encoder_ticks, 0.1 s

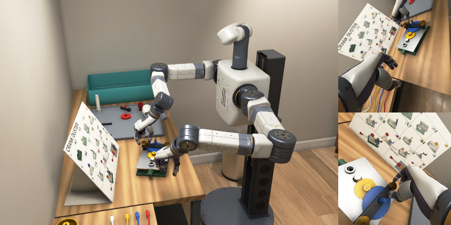R joints 92 4 -94 91 55 -85 89, 549 105 85, 0 0 -100, 100 1 0, 17, tips 15 24 124, 15 70 125, 6 43 73, -10 41 64, -22 40 57. L joints 81 85 -73 99 113 -68 -39, 489 411 132, 0 0 -100, -64 77 -1, 40, tips 15 -20 124, 23 -75 125, 6 -75 125, -10 -41 65, -22 -39 59. Torso joints 605. Base. Camera 677 1453 926, -16 -88 -45, -98 20 -2
3098,2093,984,3089,2676,1076,3062,17,15,24,124,15,70,125,6,43,73,-10,41,64,-22,40,57,2969,3011,1213,3177,3333,1279,1605,40,15,-20,124,23,-75,125,6,-75,125,-10,-41,65,-22,-39,59,605,0,0,2048

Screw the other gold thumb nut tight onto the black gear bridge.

3094,2177,993,3125,2726,1275,2761,18,15,24,124,15,69,125,6,43,74,-10,41,66,-22,40,59,2972,3011,1214,3177,3333,1275,1606,40,15,-19,124,23,-75,125,6,-75,125,-10,-41,65,-21,-39,59,604,0,0,2048
